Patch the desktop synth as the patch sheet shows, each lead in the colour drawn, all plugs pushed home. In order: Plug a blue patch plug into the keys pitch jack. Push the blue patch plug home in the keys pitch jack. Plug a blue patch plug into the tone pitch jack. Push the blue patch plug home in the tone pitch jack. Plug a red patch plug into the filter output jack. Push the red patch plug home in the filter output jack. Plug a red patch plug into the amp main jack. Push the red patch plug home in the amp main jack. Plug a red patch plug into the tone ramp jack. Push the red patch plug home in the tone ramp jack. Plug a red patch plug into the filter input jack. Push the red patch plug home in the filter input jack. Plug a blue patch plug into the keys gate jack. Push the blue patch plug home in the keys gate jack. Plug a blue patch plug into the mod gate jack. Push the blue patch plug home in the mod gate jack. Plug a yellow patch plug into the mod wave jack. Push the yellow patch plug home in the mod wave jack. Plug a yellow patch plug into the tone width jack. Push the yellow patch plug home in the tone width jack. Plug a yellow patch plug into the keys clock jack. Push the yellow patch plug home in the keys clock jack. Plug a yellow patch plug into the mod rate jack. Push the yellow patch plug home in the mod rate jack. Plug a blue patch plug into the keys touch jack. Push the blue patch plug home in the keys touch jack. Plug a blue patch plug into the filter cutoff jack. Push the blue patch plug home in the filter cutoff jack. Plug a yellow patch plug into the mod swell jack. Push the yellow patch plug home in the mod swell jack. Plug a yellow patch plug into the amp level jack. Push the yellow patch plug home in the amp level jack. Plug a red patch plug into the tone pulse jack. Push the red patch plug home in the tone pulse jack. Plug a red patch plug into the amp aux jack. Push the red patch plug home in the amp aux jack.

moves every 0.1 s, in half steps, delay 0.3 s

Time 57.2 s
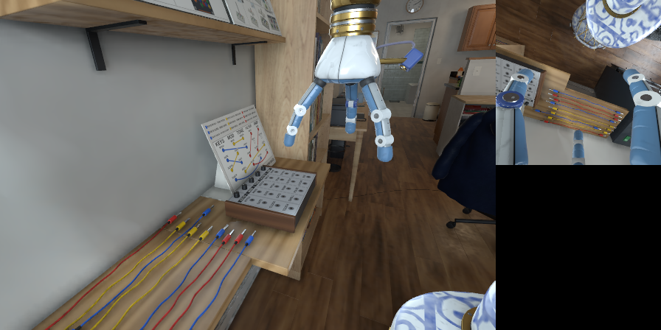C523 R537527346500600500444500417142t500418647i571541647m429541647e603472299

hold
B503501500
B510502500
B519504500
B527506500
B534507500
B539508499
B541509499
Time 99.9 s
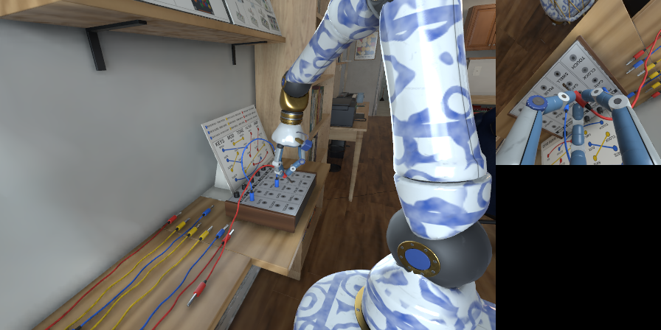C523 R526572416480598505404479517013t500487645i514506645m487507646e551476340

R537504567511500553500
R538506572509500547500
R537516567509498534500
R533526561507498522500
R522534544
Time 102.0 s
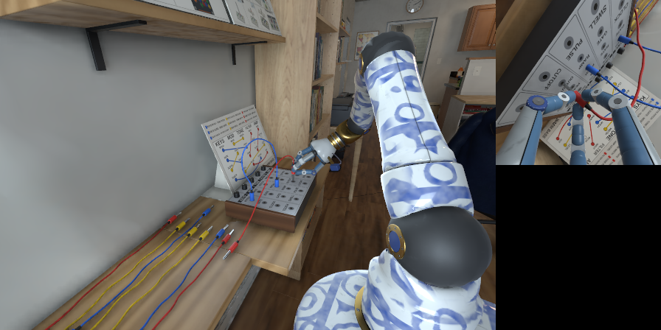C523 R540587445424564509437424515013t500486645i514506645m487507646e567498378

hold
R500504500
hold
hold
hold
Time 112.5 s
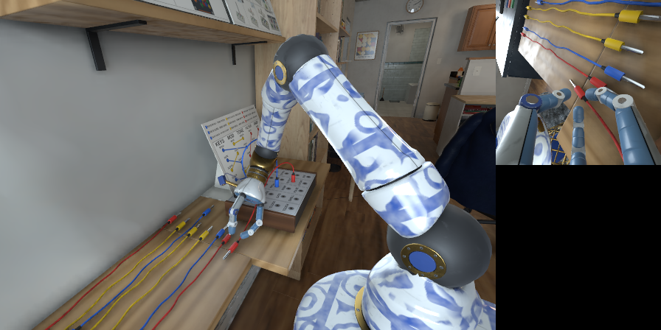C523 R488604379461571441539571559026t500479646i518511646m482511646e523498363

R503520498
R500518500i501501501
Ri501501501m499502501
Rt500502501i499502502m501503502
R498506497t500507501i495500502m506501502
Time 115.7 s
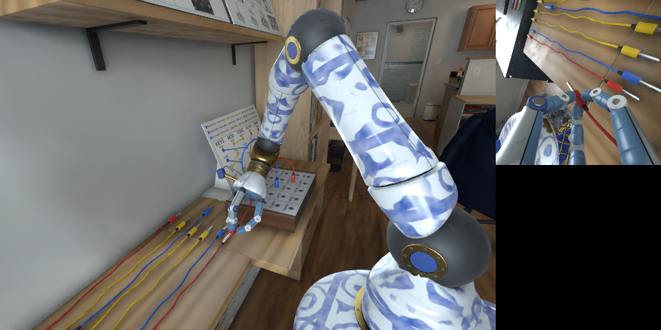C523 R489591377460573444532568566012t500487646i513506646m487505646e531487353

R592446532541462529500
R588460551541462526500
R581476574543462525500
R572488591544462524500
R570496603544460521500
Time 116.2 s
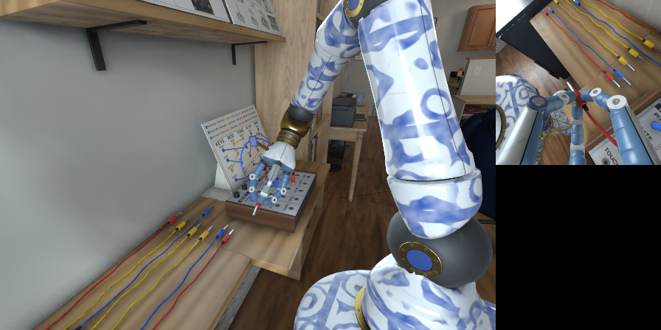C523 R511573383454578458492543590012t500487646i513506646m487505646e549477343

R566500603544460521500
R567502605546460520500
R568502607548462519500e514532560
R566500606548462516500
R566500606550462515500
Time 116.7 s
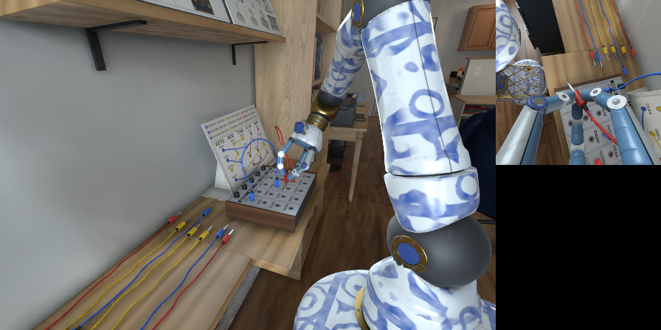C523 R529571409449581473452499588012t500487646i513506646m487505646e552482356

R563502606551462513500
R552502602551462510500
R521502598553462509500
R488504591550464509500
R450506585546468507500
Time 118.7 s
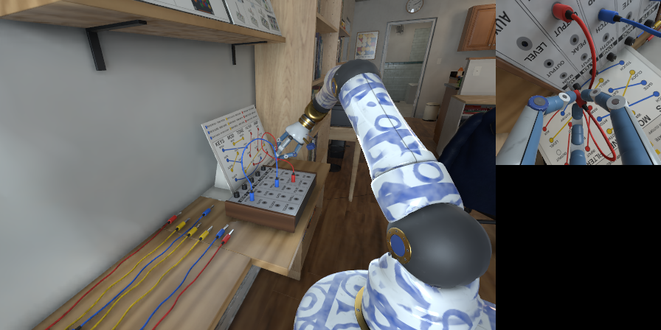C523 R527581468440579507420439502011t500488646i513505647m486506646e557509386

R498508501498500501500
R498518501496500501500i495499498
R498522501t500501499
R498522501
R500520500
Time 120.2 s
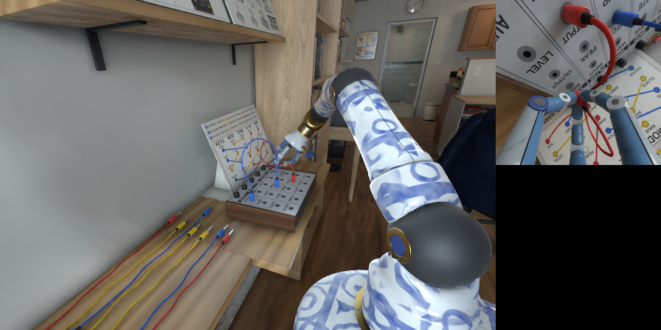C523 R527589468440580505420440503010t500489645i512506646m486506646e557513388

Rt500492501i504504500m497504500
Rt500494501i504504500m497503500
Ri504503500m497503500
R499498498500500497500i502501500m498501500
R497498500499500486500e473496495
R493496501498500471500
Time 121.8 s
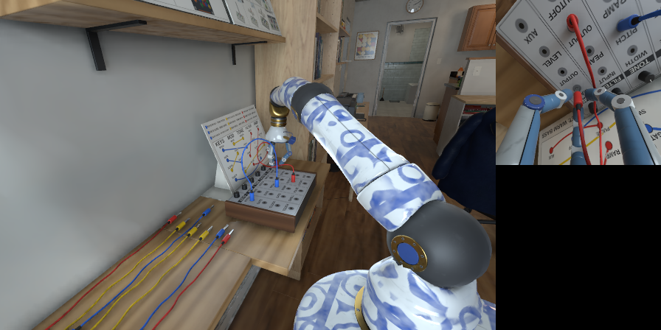C523 R524588469500600500400500505018t500484647i515509647m485509646e535521388

Rt500506500i496497500m504498500
Rt500500499i496497500m500499500
Rt500509496i491495495m509494495
Rt500521488i476486483m524486484
Rt500531479i466480469m535480470
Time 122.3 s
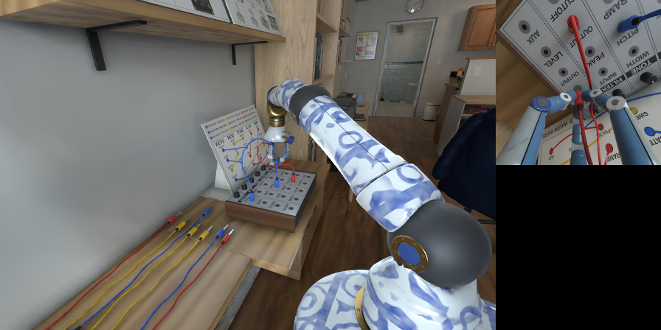C523 R524588468500600500400500505011t500488648i512507647m487508647e534521388

Rt500532477i464479465m537479466
R500506500
R500514500
R500520500i464479466
R500528500
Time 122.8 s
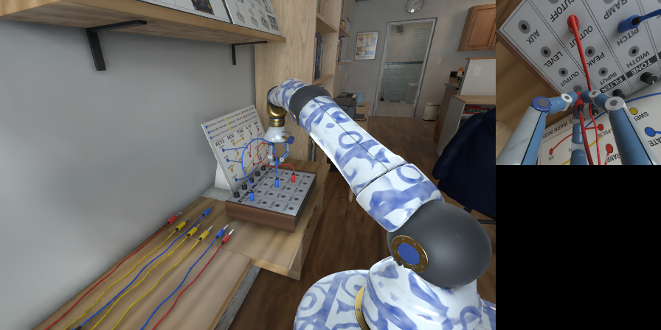C523 R524589469500600500400500505006t500491646i510506646m489507646e534521388

R500534500
R498532501
R498534501
R498532501
R498522501
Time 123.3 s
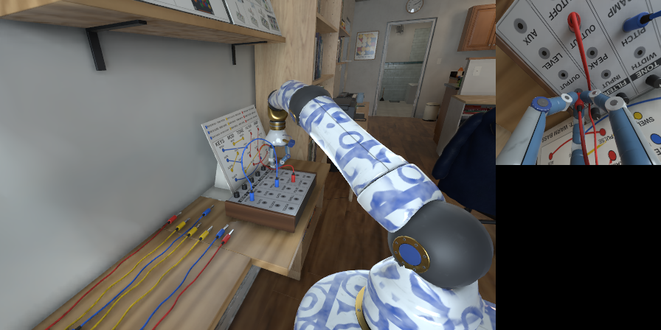C523 R525593468500600500400500505006t500490646i510505646m490507646e534521388

hold
hold
R498508501500500500500
R500500500i465480467m535478468
R500498500t500522485i472485478m527483478
Rt500504496i491496494m509494494
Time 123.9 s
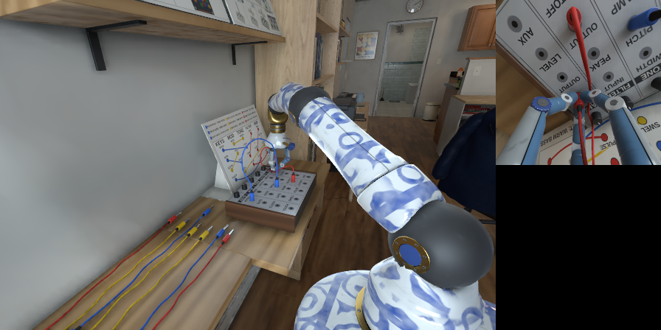C523 R525594468499600501400499505006t500490646i510505646m490507646e534521388

Rt500491500i506504500m494502500
Rt500490501i508505501m492504501
Rt500490501i508506501m492504501
Rt500495501i504504501m495502501
Rt500499500i501501500m499500500
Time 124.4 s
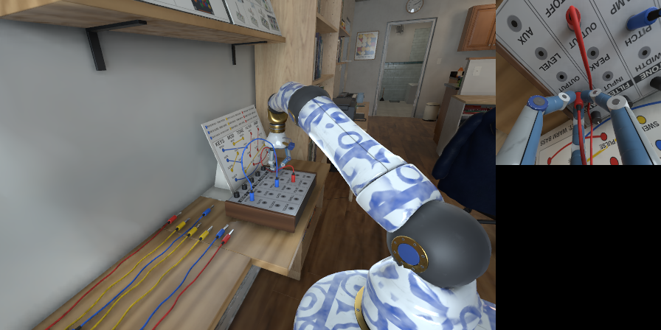C523 R525594468500600501400500505017t500483646i514508646m486509646e534521388

hold
R502494499501500504500
R503488500501500512500
R507480499502500522500
R509476498503500533500
R512474499506500546500
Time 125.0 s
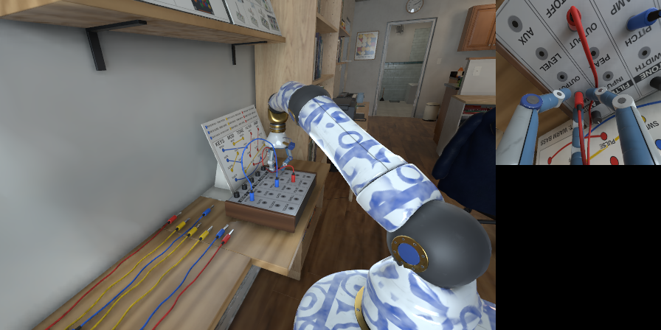C523 R525593468496600501400496505026t500479647i518511646m482510646e535519387

R514472499506500553500e563464493
R517470499506500553500
R522466498505500552500
R538452493506500543500
R551438488505498532500
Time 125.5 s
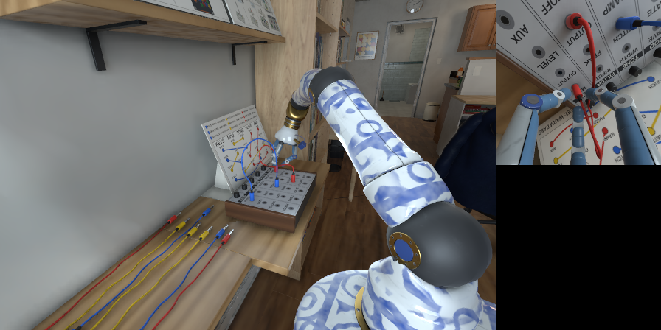C523 R527586468461592505408461504026t500479647i518511646m482510646e550510386

R563430473501498517500
R574424462
R577420452498498501500
R573416450499496498500
R553414454495490494500
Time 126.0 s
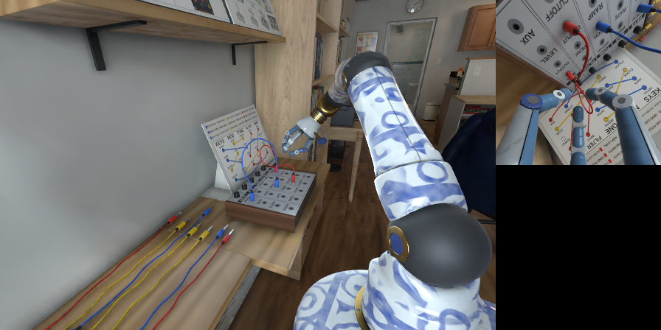C523 R539571464436577508423436503026t500479647i518511646m482510646e564501381

R534412453493482488500
R501430446490474485500
R471452434488468484500
R440476420489466486500
R422494411489468486500
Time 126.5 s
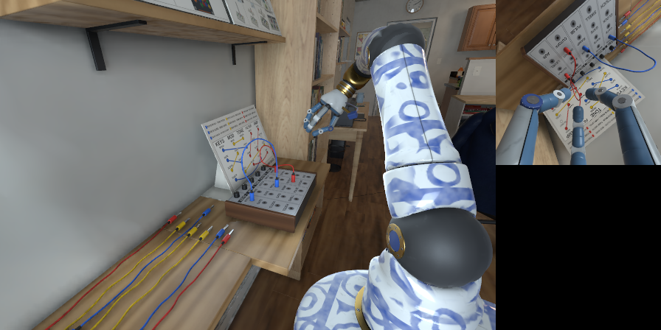C523 R554548451440580500420440497026t500479647i518511646m482510646e568493372

R413502405493468485500
R412504404499468483500
R412502401506468475500
R411502402514470469500
R409504401521470466500
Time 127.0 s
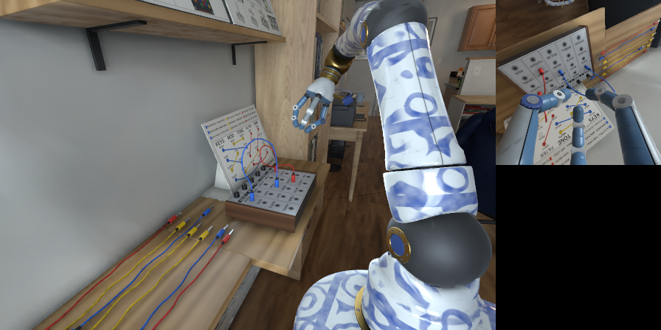C523 R536544428454586479417450476026t500479647i518511646m482510646e557482357

R411506402526470465500
R415518411528472465500
R415536421530472467500
R416556431534472468500
R419572439537472469500
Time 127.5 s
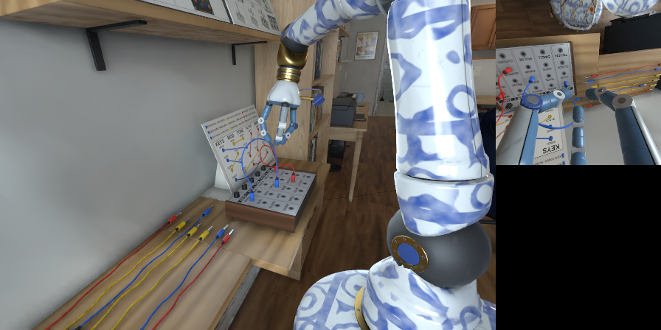C523 R513546401487598488417483447026t500479647i518511646m482510646e553474333

R420582443538472470500
R420588446541472471500
R425590450541472471500
R430592453543474471500e398534503
R446594464540476474500e388544496
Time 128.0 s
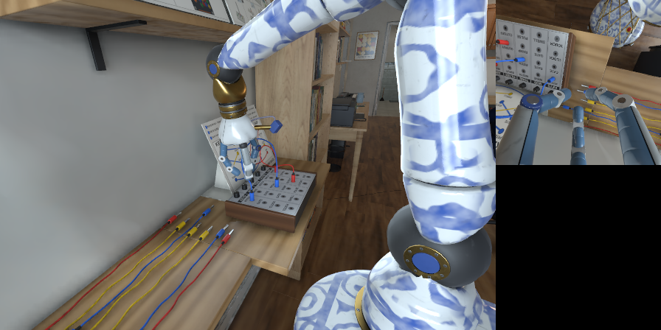C523 R492564384516596522436527428026t500479647i518511646m482510646e543475329

R462596474536480474500
R480588488525486480500
R493574495516492488500
R502552499508496494500
R501530502
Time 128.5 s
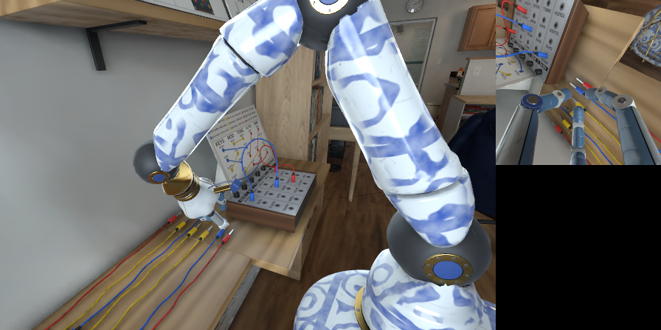C523 R477589375530576559464566433026t500479647i518511646m482510646e515486329

R501512502
hold
hold
R501500502
hold
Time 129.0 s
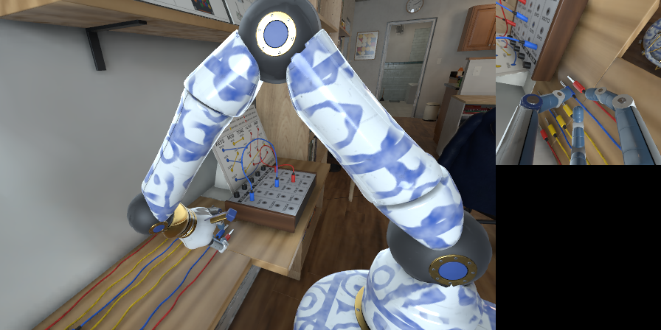C523 R477598375531571563469570436026t500479647i518511646m482510646e509491329

R501500502502500499500
hold
hold
R506506511
R510512523500498500500
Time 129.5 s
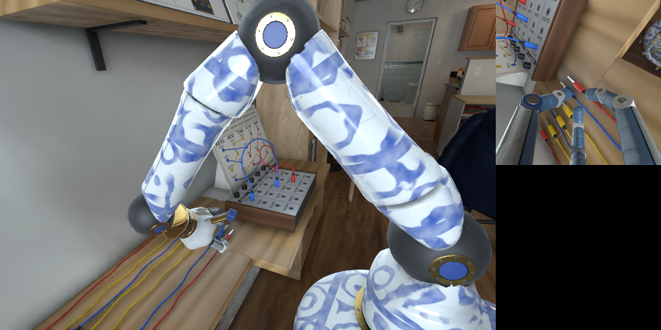C523 R477599375531571564469571437026t500479647i518511646m482510646e509491329

R515518532
R517520535498498501500
R515522526
R512522516501498502500
R509522505
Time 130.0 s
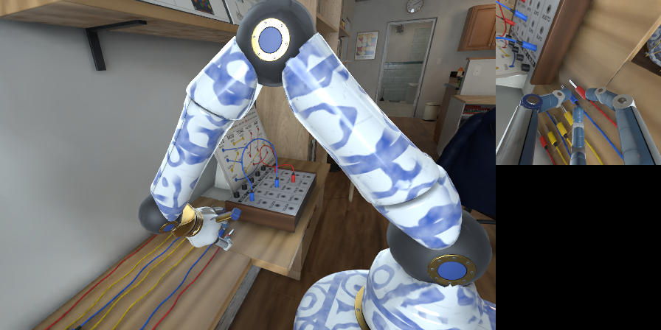C523 R480602381530571564470571436026t500479647i518511646m482510646e509492331

R507520499
R503518498
R502514499m500501500
hold
R501506502i501504501
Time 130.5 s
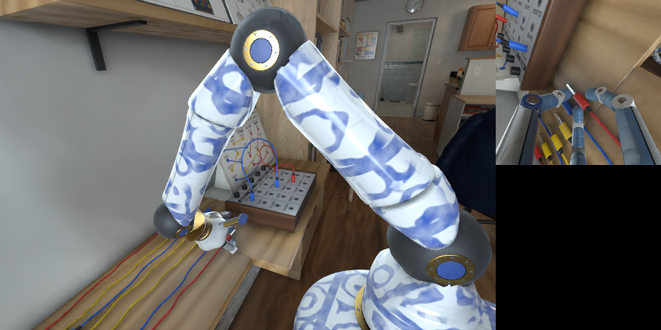C523 R482608383529571564470571436025t500479647i518509646m482509646e506494332

Rt500506500i496501501m504501501
Rt500510500i492499501m509498501
Rt500503499i496501500m504501500
Rt500503499i495500499m505501499
Rt500503499i495500499m505501499
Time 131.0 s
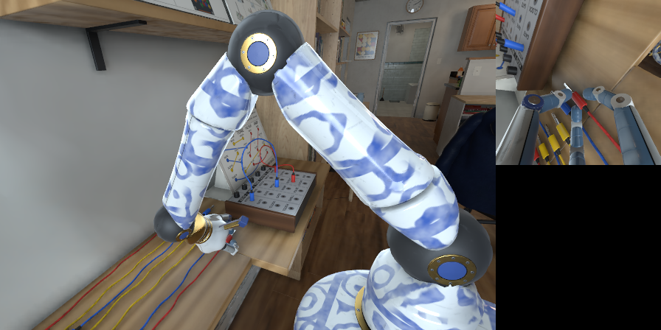C523 R482609383529571564470571436016t500484647i515505646m484505646e506495332

Rt500504499m505500499
hold
hold
R500500503
R500498503
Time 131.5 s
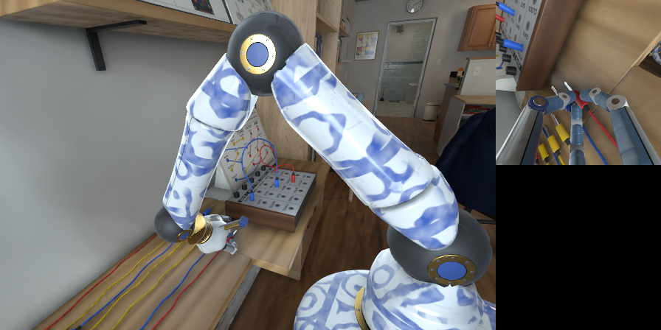C523 R482609383529571564470571436011t500487646i513504646m487504646e506495332

R501496502
hold
R500490500
R500480500m505500498
R500466500
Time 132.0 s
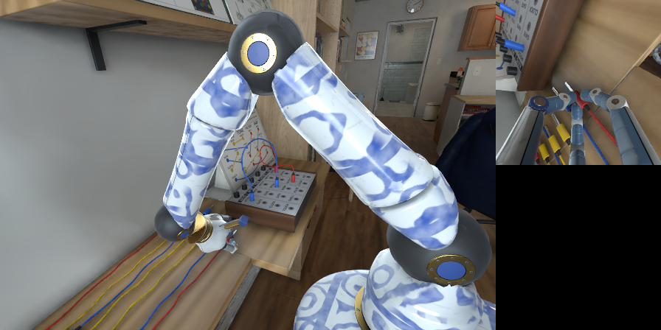C523 R482608383529571564470571436010t500489645i513505646m487505646e506495332

R500454500
R500460500
hold
R500496500
hold
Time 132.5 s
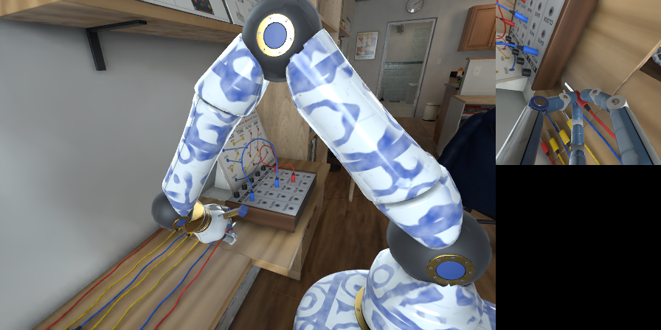C523 R482599383529571564470570436010t500489645i513505646m487506646e512490331

hold
R500492500
R500482500499500498500
R503466500493502495500
R508448501487506493500
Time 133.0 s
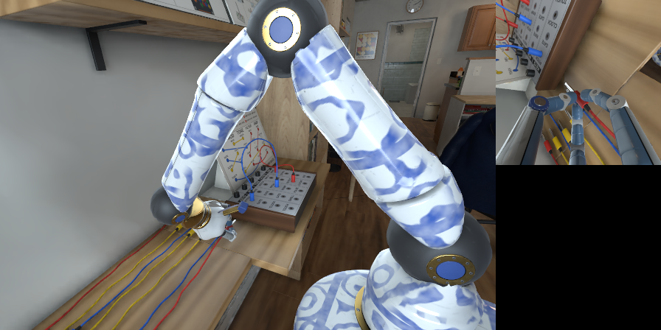C523 R482598383529571564470571436010t500489645i513505646m487506646e512489331

R527432502477510487500
R546424500470512481500
R564424498466514483500
R577426498464514490500
R582436504468518505500
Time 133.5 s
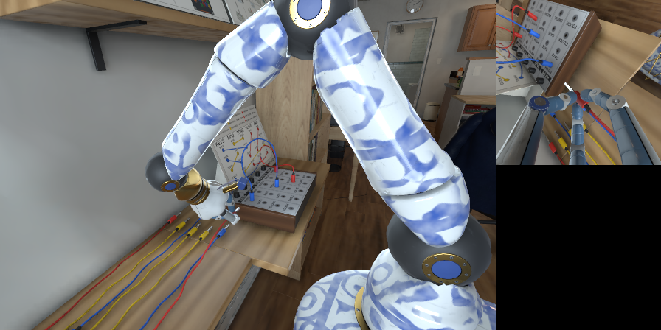C523 R489582383542578547472561425010t500489645i513505646m487506646e522483333

R577448514474526518500
R565466531481534530500
R556480545488540540500
R550490555492542545500
R547496560493544546500
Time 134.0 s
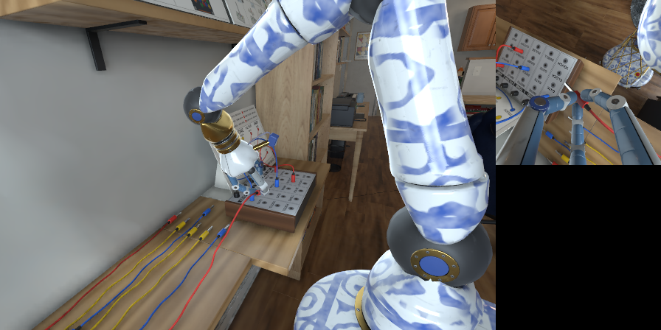C523 R507569385538590520451538421010t500489645i513505646m487506646e543475330

R547498563494544548500
R545498561494544548500
R544498557493542549500
R544500557493542549500
R543500555493540549500
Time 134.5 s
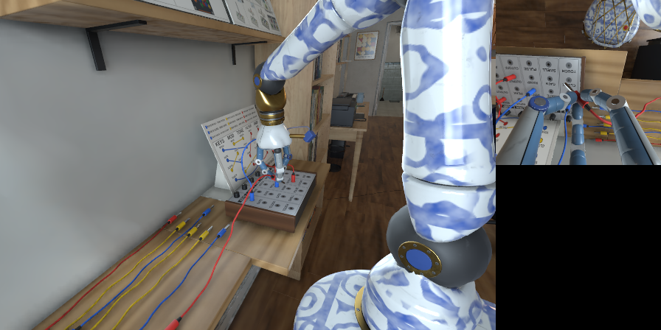C523 R519568400500600504414502448010t500489645i513505646m487506646e553473331

R542502554491538550500
R542502554488536550500
R539502553487534551500
R532506557486530547500
R525512561488524540500
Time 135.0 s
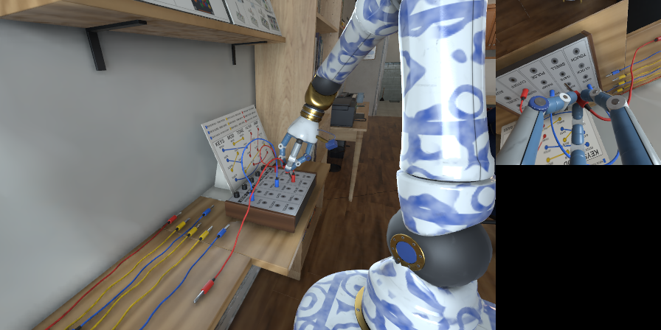C523 R530568416456590504411457485010t500489645i513505646m487506646e557475340

R514528557491518530500
R504540548495510519500
R498548530497504510500
R497550515
R497538505
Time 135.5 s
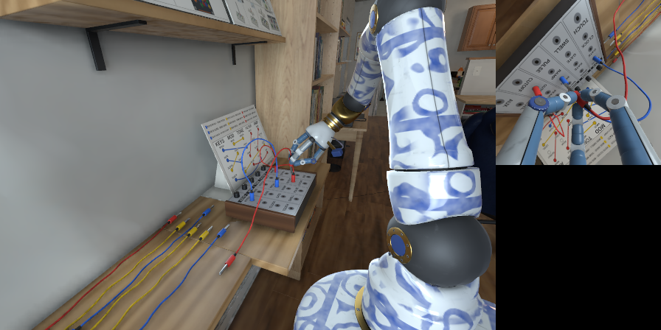C523 R535573431431572507428431507010t500489645i513505646m487506646e561484360

R497522500
R498510497
R499504498
hold
hold
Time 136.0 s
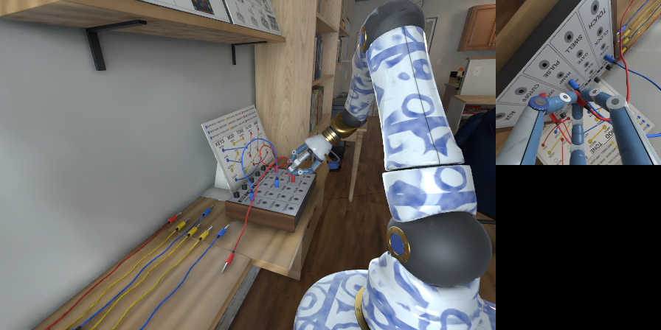C523 R534581433430571507429430508010t500489645i513505646m487506646e561487366

hold
R500508497497500502500
R500518497495500504500
R500522500496500501500
R502520499496500501500
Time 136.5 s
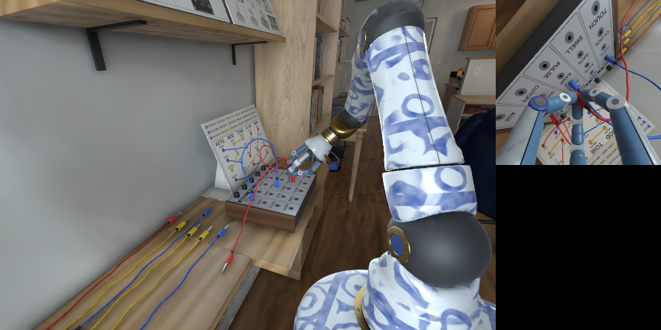C523 R534582433430571506430429509010t500489645i513505646m487506646e561488366

R500520497
R500520500
R500516500
R500512500
R500508500
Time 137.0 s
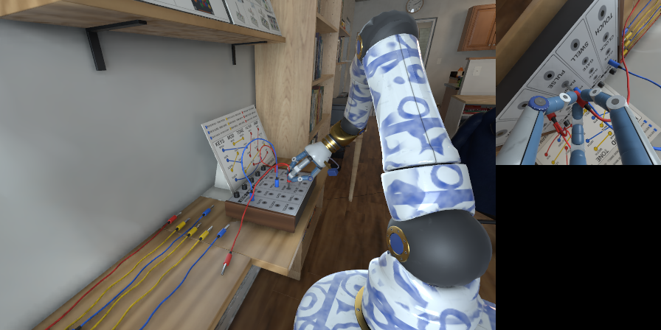C523 R534588432429570504431429511010t500489645i513505646m487506646e562491370

hold
hold
hold
Ri496500498m504499498
Rt500496501i499501499m500500499
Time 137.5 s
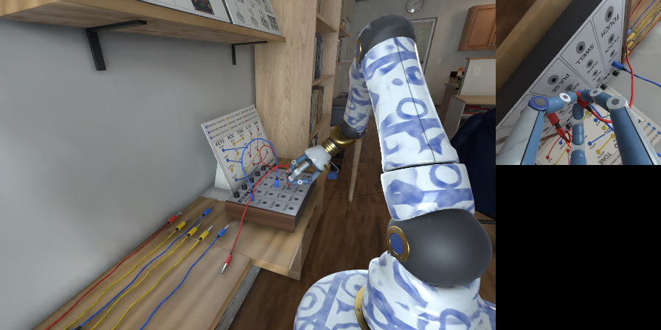C523 R534590432429570504431429511010t500489645i513506646m487507646e562492371

Rt500493501i503503500m497502500
Rt500492501i504504500m496503500
Rm496503501
Rm498502501
R497498500499500493500
R494496499498500478500
R493496501498500466500
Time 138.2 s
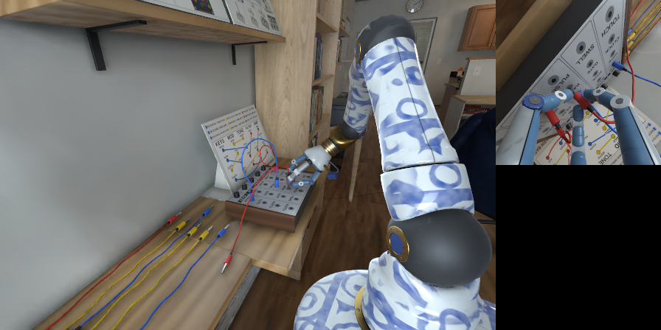C523 R534590432429570504430429511023t500480646i517510646m483510646e562492371

R490494500497500457500
R490494500497500454500
R488494501497500451500
R488496501496502450500
R488496501497502451500
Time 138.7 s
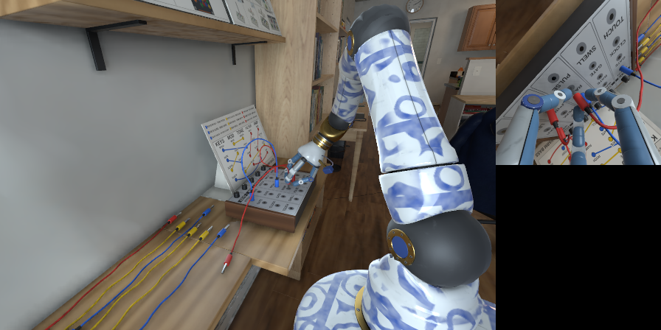C523 R533590432450587503414450511024t500480646i517510646m483510647e552487364

R490496500497500454500
R491496502496500460500
R494498502498500471500t500504500i496498500m505497499
R497500502499500486500
Rt500504500i496498500m504497500
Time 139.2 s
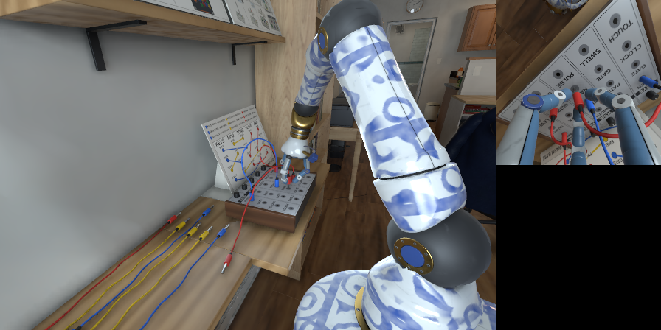C523 R532588433491600501401491512024t500480646i517510646m483510647e537488360

Rt500504500i496497500m503498500
Rt500504500i496497500m504498500
Rt500504500i496497500m504497500
Rt500501499i499499499m501499499
Rt500512493i485491490m515491490
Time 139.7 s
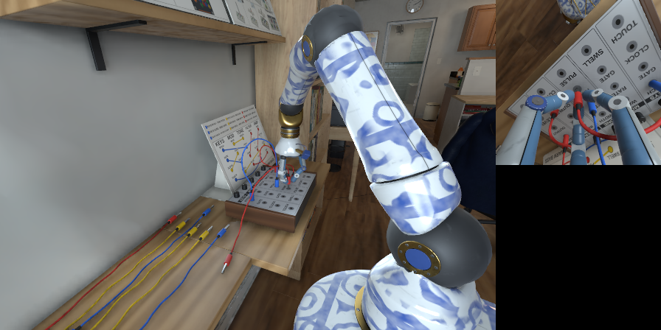C523 R531588433500600500401500513012t500485647i512507647m488507647e535489360

Rt500523485i472484477m528484477
Rt500530479i465480467m535480467
R502502499
R502510499
R500516500t500527481
